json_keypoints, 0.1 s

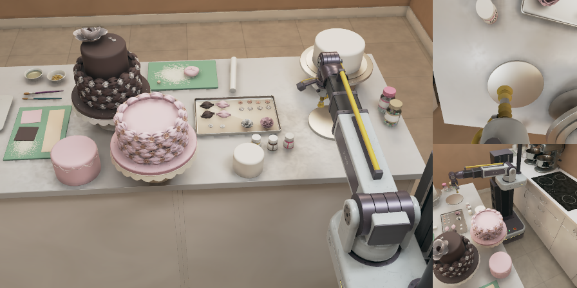R 64 -617 140, 1 0 -100, 42 -91 0, 40. Camera 537 854 1374, -4 -72 -69, -100 6 0
{"arm": {"points": [63.3, -616.6, 259.6, 51.4, -589.4, 139.5, 76.7, -643.8, 139.7]}}

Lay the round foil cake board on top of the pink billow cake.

{"arm": {"points": [17.6, -647.6, 231.5, 5.2, -620.6, 111.4, 30.4, -675.1, 111.6]}}
